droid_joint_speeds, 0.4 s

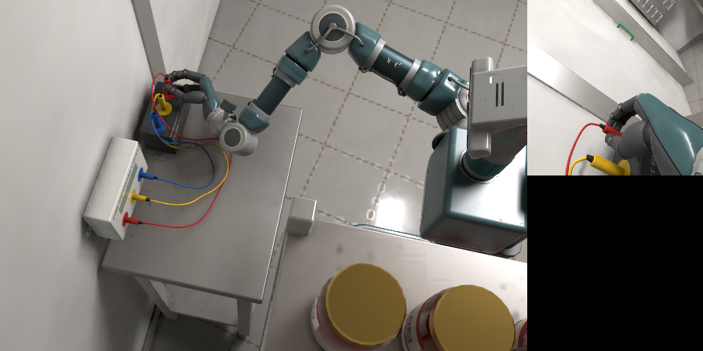R joints 101 20 -124 87 -161 95 31, 733 -138 128, 100 0 -2, 0 -100 -4, 8, tips 17 37 124, 24 60 125, 7 60 125, -10 43 56, -22 42 51. Torso joints 602. Base. Camera 392 529 1211, 6 -41 -91, -98 -22 3

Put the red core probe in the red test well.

[0.04, 0.00, 0.02, 0.03, 0.02, 0.02, -0.03, 1.00, -0.006, -0.021, 0.021, 0.000, 0.009, 0.006, 0.002, 0.012, 0.007, 0.000, 0.000, 0.000, 0.000, 0.000, 0.000, 0.001, 0.000, 0.000, 0.000]
